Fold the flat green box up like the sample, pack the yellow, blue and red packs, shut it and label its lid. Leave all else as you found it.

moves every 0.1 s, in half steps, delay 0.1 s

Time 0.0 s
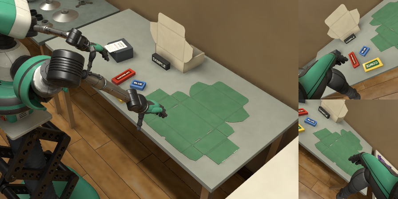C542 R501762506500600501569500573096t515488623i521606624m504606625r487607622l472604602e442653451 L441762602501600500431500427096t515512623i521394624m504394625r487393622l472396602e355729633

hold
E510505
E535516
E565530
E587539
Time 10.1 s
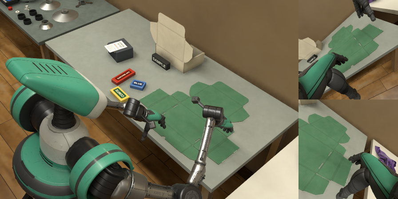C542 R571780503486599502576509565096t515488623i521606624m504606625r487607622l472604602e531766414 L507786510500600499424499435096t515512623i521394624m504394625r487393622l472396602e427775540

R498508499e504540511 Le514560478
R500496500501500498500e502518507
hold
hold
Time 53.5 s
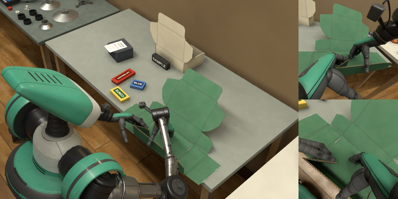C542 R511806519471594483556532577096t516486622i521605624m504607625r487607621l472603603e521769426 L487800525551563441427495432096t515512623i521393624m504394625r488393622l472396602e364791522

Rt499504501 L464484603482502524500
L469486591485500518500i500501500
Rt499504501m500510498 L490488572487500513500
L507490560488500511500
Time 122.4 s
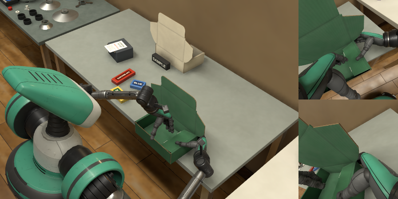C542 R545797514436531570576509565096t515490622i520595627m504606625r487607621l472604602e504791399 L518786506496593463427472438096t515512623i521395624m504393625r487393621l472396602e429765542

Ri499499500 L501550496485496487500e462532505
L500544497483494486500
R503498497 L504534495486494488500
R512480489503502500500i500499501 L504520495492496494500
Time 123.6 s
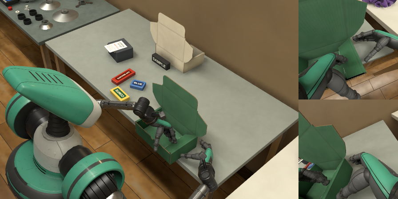C542 R549802500444541572577495563096t515488623i521604625m504606625r487607621l472604602e500792388 L520797503509587451427473438096t515512623i521395624m504394625r487393621l472396602e422772542

R483524504494504482500 L503510497502502504500
R492512504496502489500 L508528491508504509500
R497504503 L512538486514506512500m499498500
R497502503 L514534486515506513500m500501500
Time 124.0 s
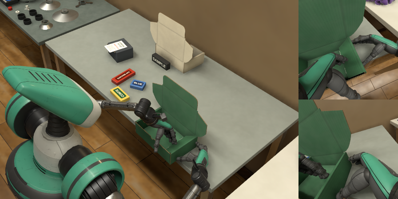C542 R547806501451550571578489562096t515488623i521605624m504606625r487607621l472604602e498793387 L521801502505589455427472438096t515512623i521394624m504393625r487393621l472396602e425772540

R495502506 L516522484514506512500
Rt501500500 L514512480508504509500
R495500506 L513504482
R495500506t501500500 L511500483
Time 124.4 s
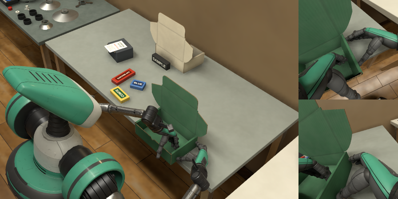C542 R546806501451550571578489562096t514488623i521606624m504606625r487607621l472604602e498793387 L524805499497593463427472438096t515512623i518394624m504393625r487393621l472396602e431771537

R494502508 L513498482500502500500i503501501
Rt503500500 L515496479
R491504508i502500500 L518494476i507501501
R488504511t504501501 L518494476
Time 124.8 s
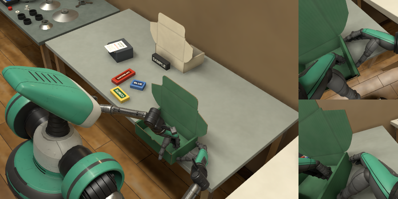C542 R547806502451550571578489561096t512487622i520606624m504606625r487607621l472604602e498793387 L526805497496593464429472436096t515512623i513393623m502394625r487393621l472396602e434770535

R484504513t505501501i503500500 L516494474i511502502
R482504516t506502501 L516494474i512502502
Rt507502501 L514494480i513503502m502500500
Rt508502501i503499500 L511494483i513503502
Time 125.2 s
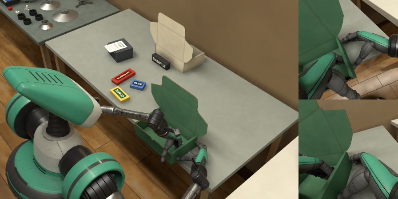C542 R546806502451550571578489562096t511486622i520606624m504606625r487607621l472604602e498793387 L528805495496593464429472435096t515512623i514393623m503393625r487393621l472396602e437770533

R486504514 L508498484
Rt510503501i504498501 L508502484i514503502
Rt511503501i504498501 L507506485i515504502
Ri504496502 L506512484i516503502
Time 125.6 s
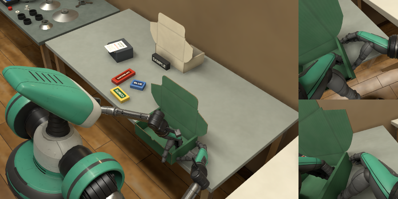C542 R546806502451551571578489562096t511486622i520607623m504606625r487607621l472604602e499793388 L528805495497593464430472434096t515512623i514394623m503394625r487393621l472396602e437770532

R485504511t512504502i505494502 L504514485i517503502
R489504507t513504502i505493503 L498516493
R495504503t514505502i505491503 L492518501i517503501
R500502497i504490503 L490520502i517503501e484504513
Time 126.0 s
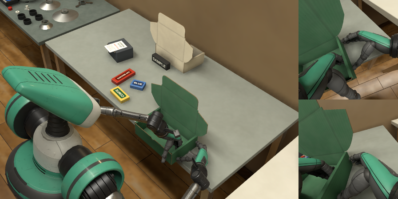C542 R546806502450551571578489562096t513488623i522607624m504606625r487607621l472604602e498793387 L527807496498594465429474434096t515512623i520395624m504394625r487393621l472396602e434771534

R502498494t512505501 L492516501i514504501
R500498497i501493502 L494514498
R499500502t507503500i500495501 Li509502500
Rt504501500 Li507502500m497499500r498500501
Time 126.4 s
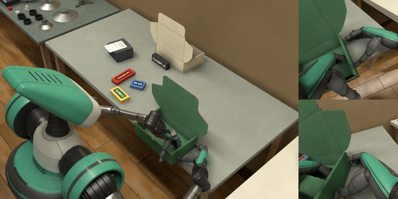C542 R547806500451550571578489562096t521490623i524599626m504606625r487607621l472604602e498793387 L526808498498594465428475436096t515512623i527396625m506395625r489393621l472396602e433771535

Rt503501500i499498500 Li506501500m497498500
Rt501501500i499499500 Li505499499
Ri498499500 Lr497500501
Rt500502500 Li504499499
Ri498498500 Li503498499m498498501
Rt500502500 Li502497499r497500500
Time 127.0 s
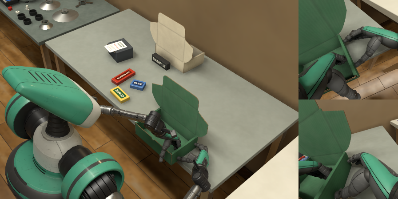C542 R547806500450550571578489562096t520490623i521596626m504606625r487607621l472604602e498793387 L526808497498594466427475436096t515512623i526397625m503394625r488393622l472396602e433771535

Rt499501500i499499500
Ri500502500 Li502496498
Rt499501500i500504499 Li501497499
Li501497499m500498501
Rt501501500i501505499 Li502497499m501498501r499501500
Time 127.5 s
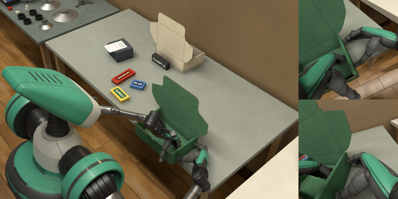C542 R547806500450550571578489562096t518490623i520599625m504606625r487607621l472604602e498793387 L526807497498594465427475437096t515512623i525395625m502393625r486393622l472396602e433771535

Rt501501500i501506499 Li501497499
Ri501505499 Lm502499500r500501500
Li500497499
Rt500501500 Lr501500500
Ri500501500 Li499498499m503499501
Li499499500
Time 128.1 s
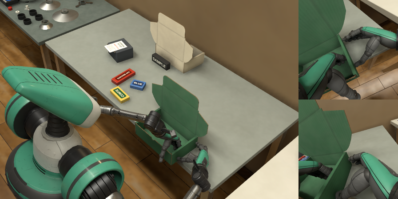C542 R547806500450550571577489562096t518490622i521606624m504606625r487607621l472604602e498793387 L526808497498594465427475437096t515512623i525392624m503393625r486393621l472396602e433771535

Li498500500r501500500
Li497501500m503500501r501500500
Rt500501500 Li497502501
Lr501500500
